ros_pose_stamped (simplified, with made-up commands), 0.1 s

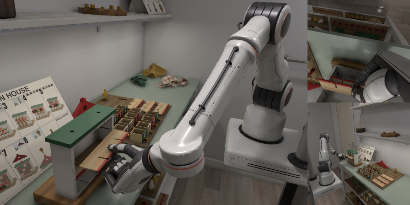R 511 415 1010, 89 -45 -3, 1 10 -100, 0, tips 21 54 176, 24 73 178, 9 64 89, -15 61 80, -31 59 72. Base. Camera 232 948 1427, 27 -88 -38, -94 -32 7
pose: {position: {x: 0.5110, y: 0.4146, z: 1.0104}, orientation: {x: -0.348, y: 0.629, z: -0.575, w: 0.390}}
gripper: {position: 0.0000}
thumb: {thumb_x: 0.0213, thumb_y: 0.0536, thumb_z: 0.1762}
index: {index_x: 0.0236, index_y: 0.0729, index_z: 0.1781}
middle: {middle_x: 0.0090, middle_y: 0.0643, middle_z: 0.0890}
ring: {ring_x: -0.0148, ring_y: 0.0611, ring_z: 0.0796}
little: {little_x: -0.0313, little_y: 0.0595, little_z: 0.0723}
base: {forward: 0.0000, left: 0.0000, turn_left: 0.000}

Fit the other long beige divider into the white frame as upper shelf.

pose: {position: {x: 0.5141, y: 0.4139, z: 1.0105}, orientation: {x: -0.348, y: 0.629, z: -0.575, w: 0.390}}
thumb: {thumb_x: 0.0226, thumb_y: 0.0695, thumb_z: 0.1712}
index: {index_x: 0.0266, index_y: 0.0559, index_z: 0.1716}
middle: {middle_x: 0.0090, middle_y: 0.0643, middle_z: 0.0889}
ring: {ring_x: -0.0151, ring_y: 0.0616, ring_z: 0.0792}
little: {little_x: -0.0307, little_y: 0.0594, little_z: 0.0723}
